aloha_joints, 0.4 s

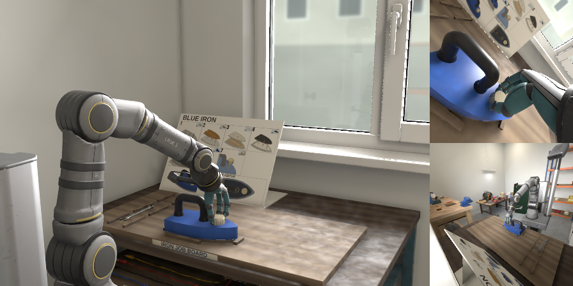R joints 1 -1 -14 121 13 23 -19, 473 -86 72, 2 0 -100, 99 -13 2, 23, tips 14 20 104, 18 54 105, 4 57 105. Torso joints 422. Base. Camera -578 -574 498, 89 42 -19, 42 -91 -1
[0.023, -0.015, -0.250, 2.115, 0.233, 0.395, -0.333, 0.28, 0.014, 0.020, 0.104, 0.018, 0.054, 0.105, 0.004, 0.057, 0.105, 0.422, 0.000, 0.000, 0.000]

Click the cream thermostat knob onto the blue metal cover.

[0.024, -0.013, -0.251, 2.114, 0.236, 0.395, -0.337, 0.37, 0.014, 0.016, 0.104, 0.019, 0.058, 0.105, 0.004, 0.061, 0.105, 0.422, 0.000, 0.000, 0.000]
